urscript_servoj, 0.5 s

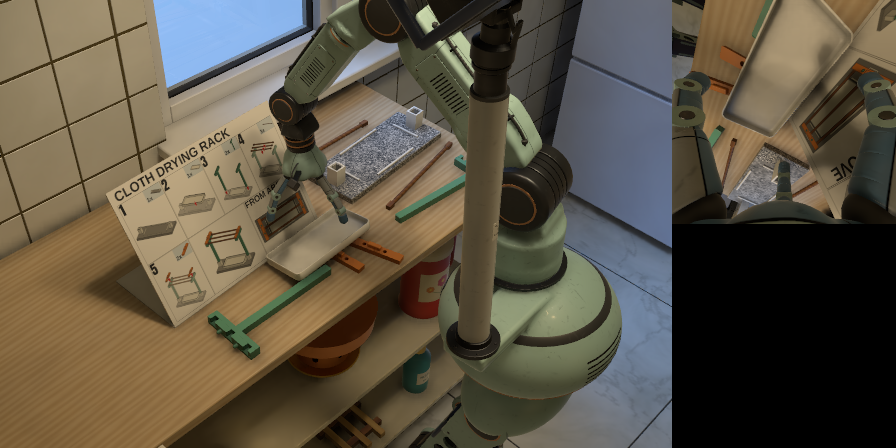R joints -10 37 106 0 42 8, 439 79 105, -16 -2 -99, 99 3 -16, 142, tips 0 -90 142, 78 45 142, -78 45 142. Torso joints 317. Base. Camera -539 1035 1289, 51 -54 -67, -72 -69 0
servoj([-0.1696, 0.6382, 1.8552, -0.0049, 0.7280, 0.1386])
rq_move(0)
set_thumb([0.000, -0.090, 0.142])
set_index([0.078, 0.045, 0.142])
set_middle([-0.078, 0.045, 0.142])
set_torso([0.317])
set_base([0.000, 0.000, 0.0000])

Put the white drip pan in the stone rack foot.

servoj([-0.1749, 0.6579, 1.8373, -0.0016, 0.7448, 0.1980])
set_thumb([0.000, -0.091, 0.142])
set_base([0.000, 0.000, -0.0001])
